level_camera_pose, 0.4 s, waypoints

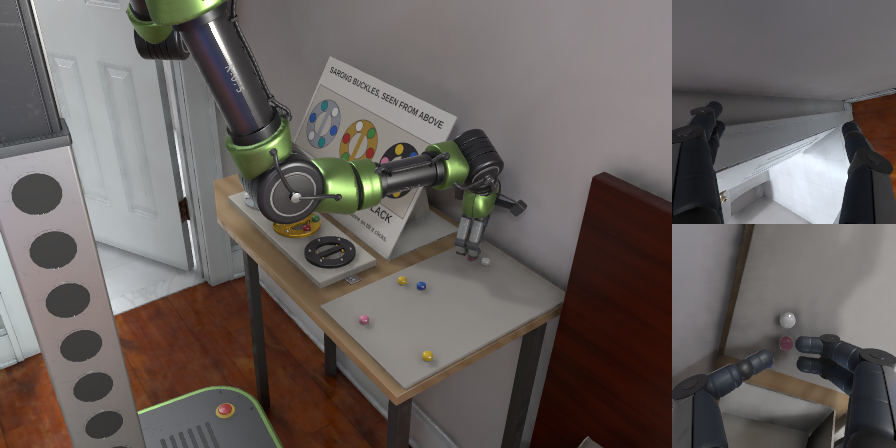R 259 719 1028, 0 100 -1, -46 -1 -89, 22, tips 0 -19 129, 12 19 130, -12 19 130. L -302 490 1813, 9 66 75, 16 73 -67, 126, tips 0 75 145, 12 -74 147, -12 -74 147. Base. Camera 749, 0 54 84, 100 1 0
R565680507500600499454499411022t500500500i500500500m500500500 L424623703509566575516573433126t500500500i500500500m500500500 B500500500

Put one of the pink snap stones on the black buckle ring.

R565680507500600500454500411022t500499500i500499500 L424623703509566575516573434126
